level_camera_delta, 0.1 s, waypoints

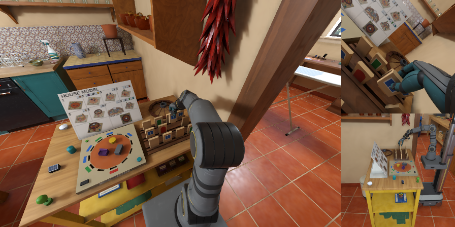R 17 471 529, -1 100 2, -47 -2 88, 7, tips 13 33 105, 18 53 107, 3 52 106. Base. Camera 614, 0 65 76, 100 0 0

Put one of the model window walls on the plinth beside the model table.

R477471497500502500493t499513495i499495499m501494498 B500500500
